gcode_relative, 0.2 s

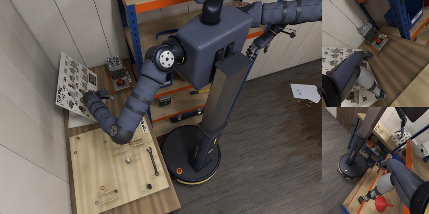R 17 -466 242, 0 0 -100, 13 99 0, 96, tips 15 -12 123, 21 106 124, 4 106 125, -13 107 122, -28 104 102. L 354 447 138, 2 0 -100, -82 57 -2, 96, tips 15 20 119, 21 -114 119, 4 -114 121, -13 -114 117, -28 -109 99. Base. Camera -428 561 1135, 46 -30 -83, -59 -81 -4

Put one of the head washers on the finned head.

T2 G91 G1 X-30.2 Y30.4 Z-18.4 A0.0 B-0.1 C-1.2 S95.7
